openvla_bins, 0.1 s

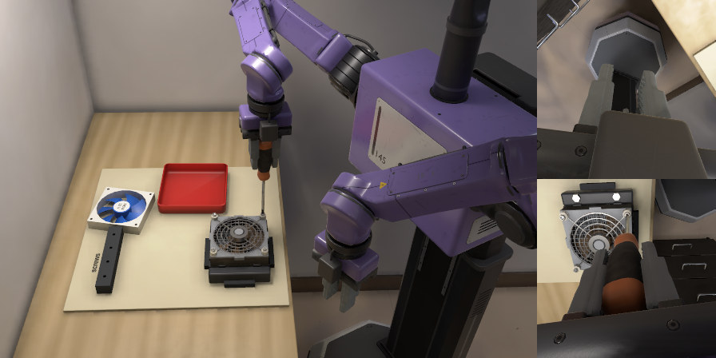R -9 -38 1172, -3 77 63, 98 -10 17, 30. L 118 196 967, -2 77 64, -68 -48 56, 27. Camera 948, 2 -77 -64

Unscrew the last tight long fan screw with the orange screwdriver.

128 128 128 128 128 128 55 128 128 128 128 128 128 72
